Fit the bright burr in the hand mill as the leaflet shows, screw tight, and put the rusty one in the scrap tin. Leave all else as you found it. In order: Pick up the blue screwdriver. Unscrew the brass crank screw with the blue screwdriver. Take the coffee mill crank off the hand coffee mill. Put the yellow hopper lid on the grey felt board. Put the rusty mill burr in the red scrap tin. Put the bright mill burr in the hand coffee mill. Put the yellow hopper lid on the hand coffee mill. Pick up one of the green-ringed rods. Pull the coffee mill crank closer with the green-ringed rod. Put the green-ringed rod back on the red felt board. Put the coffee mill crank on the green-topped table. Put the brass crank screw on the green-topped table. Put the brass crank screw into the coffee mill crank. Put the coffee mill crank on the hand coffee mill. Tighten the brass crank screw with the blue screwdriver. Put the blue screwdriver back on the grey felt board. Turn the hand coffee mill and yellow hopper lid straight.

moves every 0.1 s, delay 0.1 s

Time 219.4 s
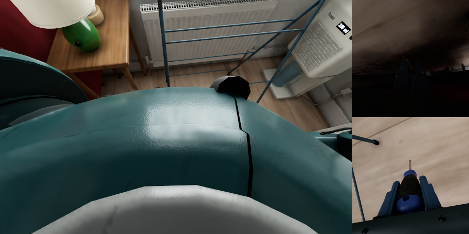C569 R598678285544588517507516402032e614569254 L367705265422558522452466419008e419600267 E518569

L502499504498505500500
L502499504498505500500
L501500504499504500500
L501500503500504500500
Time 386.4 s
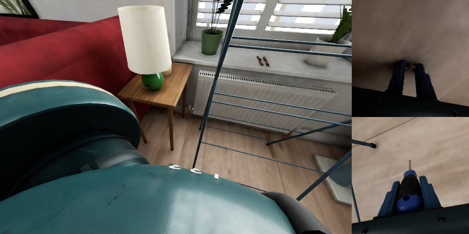C548 R610685233547588498466516407032e612576199 L413734279501600495599500512018e433606285 E542548

hold
L499497500
L500494500
L502490503
L507488506500500500500
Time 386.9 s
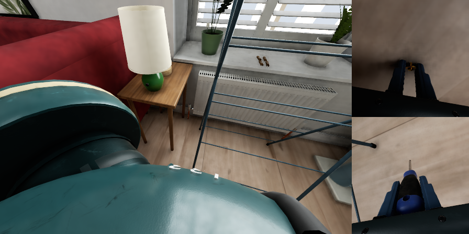C548 R610685233547588498466516407032e612576199 L413732279500600495599500512018e428603289 E542548

L512488511
L517489513e493487522
L517489514
L515490514
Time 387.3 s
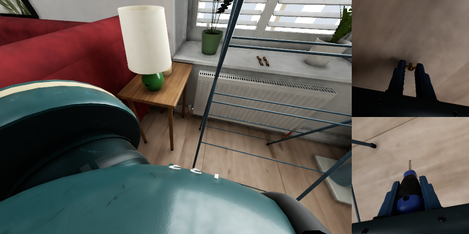C548 R610685233547588498466516407032e612576199 L418727284500600495599500513018e425598298 E542548

L511492511
L508495508
L503497504
hold
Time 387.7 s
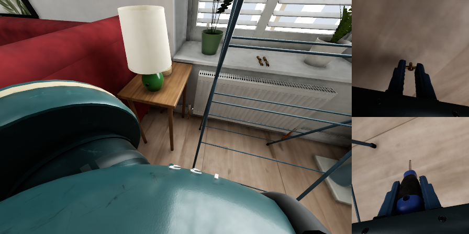C548 R610685233547588498466516407032e612576199 L422724288500600495599500513018e427596305 E542548

hold
hold
L503500501
L506500503
L511500506
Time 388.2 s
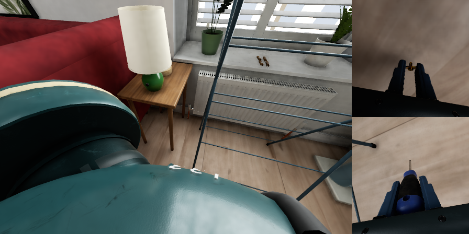C548 R610685233547588498466516407032e612576199 L423724288500600495599500513018e428596306 E542548

L514500508
L517500510
L519500512
L521500512
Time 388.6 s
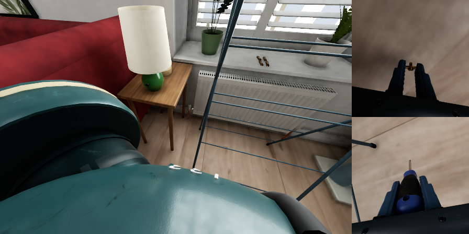C548 R610685233547588498466516407032e612576199 L429724292500600495599500513018e433596310 E542548

L521501511
L519501510
L516500510
L512500507
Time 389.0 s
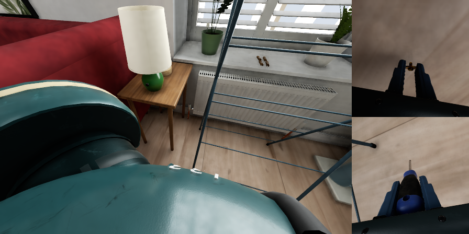C548 R610685233547588498466516407032e612576199 L437724297500600495599500513018e440596314 E542548

L507500505
L503500502
hold
hold
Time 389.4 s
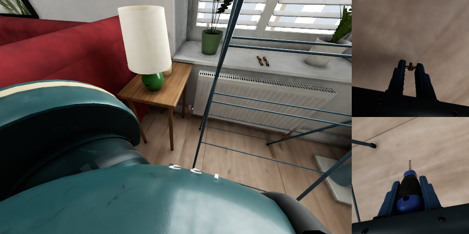C548 R610685233547588498466516407032e612576199 L440724298500600495599500513018e442596315 E542548

hold
B500499500
B501495500
B502489501
B502483501
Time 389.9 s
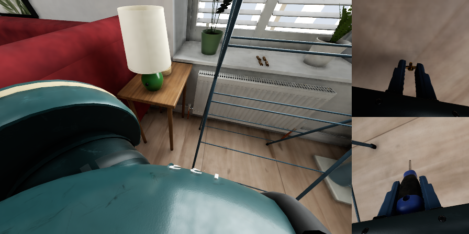C548 R610685233547588498466516407032e613576199 L440724298500600495599500513018e442595314 E542548

B503478501
B504473501
B504469502
B504466502
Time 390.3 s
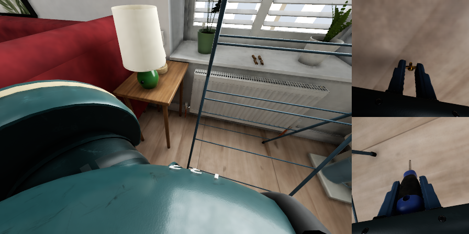C548 R610685233547588498466516407032e612576199 L440724298500600495599500513018e442596315 E542548

B505465502
B506464501
B505463502
B505463502
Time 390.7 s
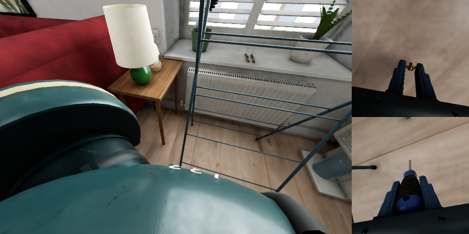C548 R610685233547588498466516407032e612576199 L440724298500600495599500513018e442596315 E542548

B505465502
B504469501
B504472501
B503476501
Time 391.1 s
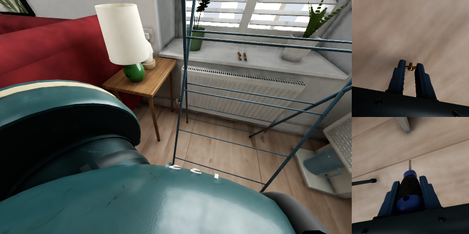C548 R610685233547588498466516407032e613576199 L440724298500600495599500513018e442596315 E542548

B503481501
B502487501
B501492501
B499496502
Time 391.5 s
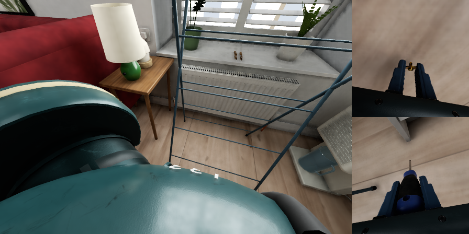C548 R610685233547588498466516407032e612576199 L440724298500600495599500513018e442596315 E542548

B495496510
B488493523
B481487538
B474482550
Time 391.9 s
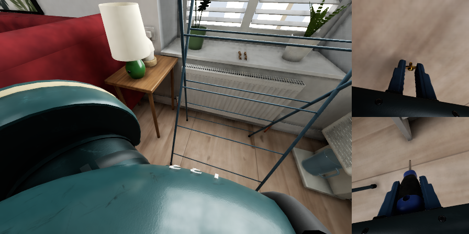C548 R610685233547588498466516407032e613576199 L440724298500600495599500513018e442595314 E542548

B469477561
B465474569
B463472574
B462471576
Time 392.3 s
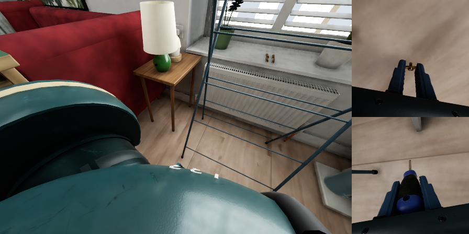C548 R610685233547588498466516407032e612576199 L440724298500600495599500513018e442596315 E542548

B463471576
B464473573
B467475567
B471478559
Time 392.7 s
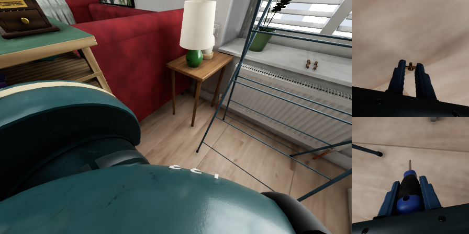C548 R610685233547588498466516407032e613576199 L440724298500600495599500513018e442596315 E542548

B476482549
B482488536
B489493522
B496497510
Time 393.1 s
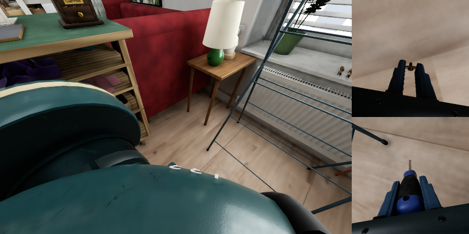C548 R610685233547588498466516407032e612576199 L440724298500600495599500513018e442596315 E542548

B499501506
B498503511
B495505521
B493507530
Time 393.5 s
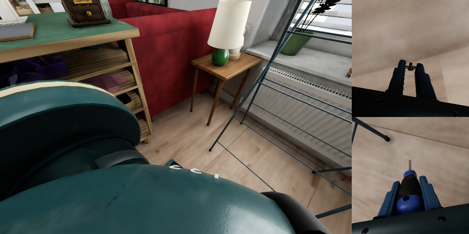C548 R610685233547588498466516407032e612576199 L440724299500600495599500513018e442596315 E542548

B492509538
B490510545
B488512553
B487513559
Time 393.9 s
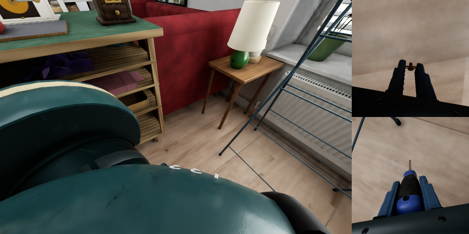C548 R610685233547588498466516407032e612576199 L440724298500600495599500513018e442596315 E542548

B486515565
B484516570
B483517575
B483517579
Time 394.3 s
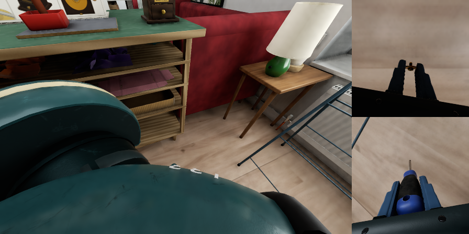C548 R610685233547588498466516407032e612576199 L440724298500600495599500513018e442596315 E542548

B482518581
B481518583
B481519584
B481519585
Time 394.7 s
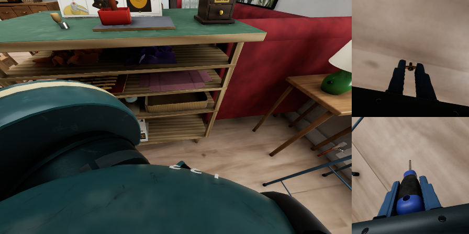C548 R610685233547588498466516407032e612576199 L440724298500600495599500513018e442596315 E542548

B481519585
B482518583
B482517580
B483517577
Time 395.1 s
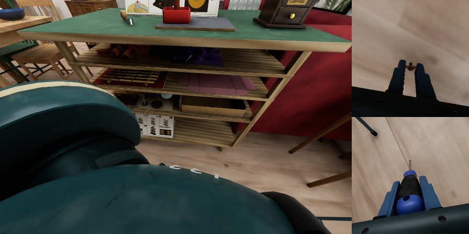C548 R610685233547588498466516407032e612576199 L440724298500600495599500513018e442595314 E542548

B484516574
B485515569
B486514563
B488513556
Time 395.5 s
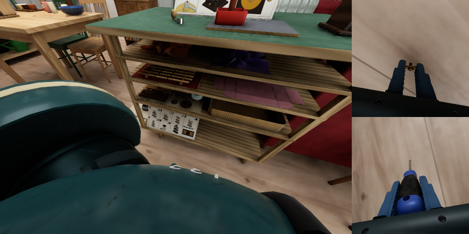C548 R610685233547588498466516407032e612576199 L440724298500600495599500513018e442596315 E542548

B490512550
B491510543
B492508535
B494506527
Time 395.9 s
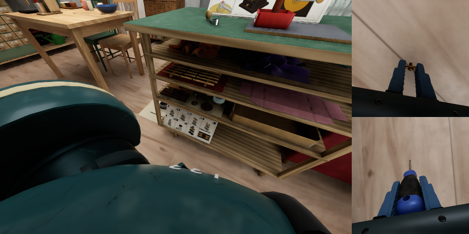C548 R610685233547588498466516407032e612576199 L440724298500600495599500513018e442596315 E542548

B496504518
B498503510
hold
hold
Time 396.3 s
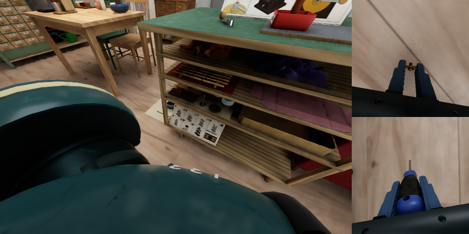C548 R610685233547588498466516407032e612576199 L440724298500600495599500513018e442596314 E542548

hold
R500499500 L500499500
R500497500 L500497500
R500493500e500493500 L499494500e500494499
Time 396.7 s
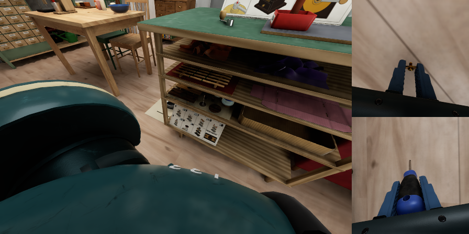C548 R610685233547588498466516407032e613576199 L440724298500600495599500513018e442595315 E542548

R500490500e499489501 L499490500e500490498
R500487500e499486501 L500487500e500486498
R500485500e500484500 L500484500e500484499
R500480500e500481500 L500481500e500481499
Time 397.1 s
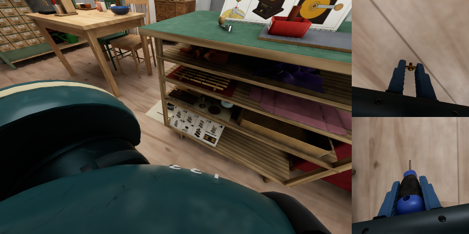C548 R610685233547588498466516407032e613576199 L440724298500600495599500513018e442595315 E542548

R500477500e500478499 L500478500e500478501
R500475500e501476499 L500475500e500476503
R500472500e502475498 L500472500e499473506
R500475500e501477499 L500475500e499476503
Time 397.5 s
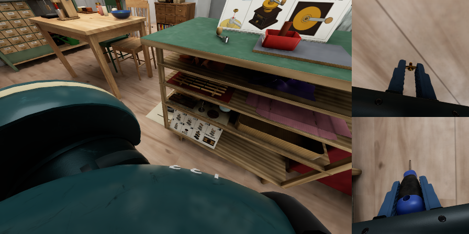C548 R610683233547588498466516407032e613575198 L440723298500600495599500513018e442594316 E542548

R500478500e500478500 L500478500e500478501
R500480500e500479501 L501480500e500480499
R500479500e500479500 L501479500e500479500
R500478500e500479500 L500479500e500479500
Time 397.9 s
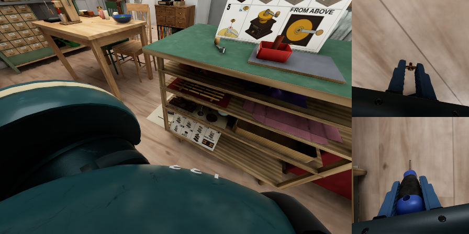C548 R610683233547588498466516407032e613575198 L440723298500600495599500513018e442594316 E542548

R500479500e500479500 L500480500e500480499
R500479500e500479500 L500479500e500479500
R500480500e499480500 L500479499e500479499
R500479500e500478500 L500478500e500478500
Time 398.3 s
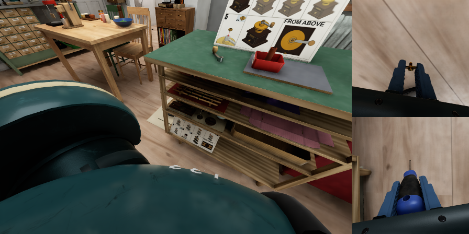C548 R610683233547588498466516407032e613575198 L440723298500600495599500513018e442594316 E542548

R500477500e501478500 L500478500e500478501
R500479500e500479500 L500480500e500480500
R500479500e500479500 L500479500e500479500
R500479500e500479500 L500479500e500479500
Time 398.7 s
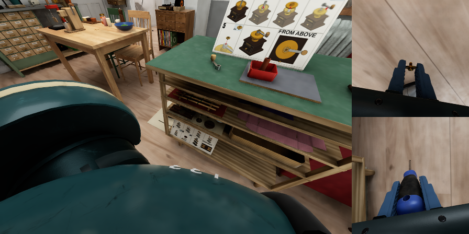C548 R610683233547588498466516407032e613575198 L440722298500600495599500513018e442594316 E542548

R500479500e500479500 L500479501e500479500
R500480500e500479500 L500480500e500480499
R500480500e500479501 L500480500e501480499
R500478500e500478500 L500478500e500479501
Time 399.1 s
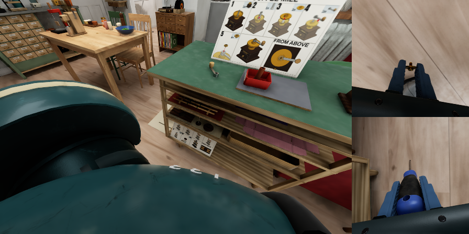C548 R610683233547588498466516407032e613575198 L440723298500600495599500513018e442594316 E542548

R500478500e500478499 L500478500e500478501
R500479500e500479500 L500479500e500479499
R500478500e500478500 L500479500e500479499
R500478500e500478500 L500479500e500479499
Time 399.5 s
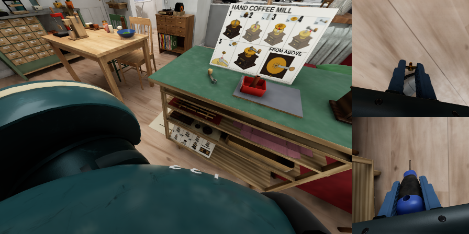C548 R610683233547588498466516407032e613575198 L440723298500600495599500513018e442594316 E542548

R500478500e500478500 L500478500e500478500
R500478500e500478500 L500478499e500478500
R500477500e500478500 L500478500e500478501
R500479500e500479500 L500480500e500479500
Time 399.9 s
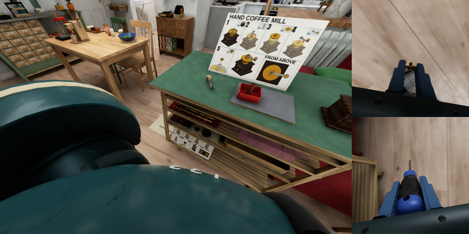C548 R610683233547588498466516407032e613575198 L440723298500600495599500513018e442594316 E542548

R500480500e500480500 L500480500e500480500
R500480500e500480500 L500479500e500479500
R500479500e500479500 L500479500e500479499
R500479500e500479500 L500479500e500479499
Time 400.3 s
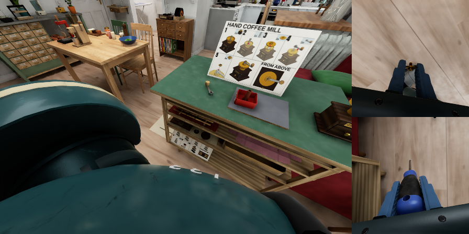C548 R610683233547588498466516407032e613575198 L440723298500600495599500513018e442594316 E542548

R500479500e500479500 L501479500e500479499
R500478500e500478500 L500479500e500478500
R500478500e500478500 L500479500e500479500
R500478500e500479500 L500479500e500479500
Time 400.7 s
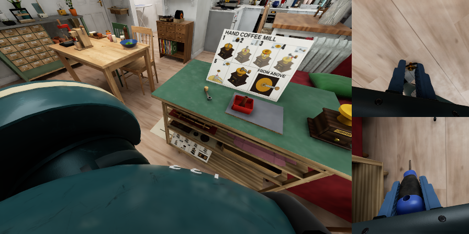C548 R610683233547588498466516407032e613575198 L440723298500600495599500513018e442594316 E542548

R500479500e500479500 L500479500e500479500
R500481500e499480501 L500480500e500480499
R500483500e498482502 L500483500e500482496
R499486500e498484502 L500487500e500486495
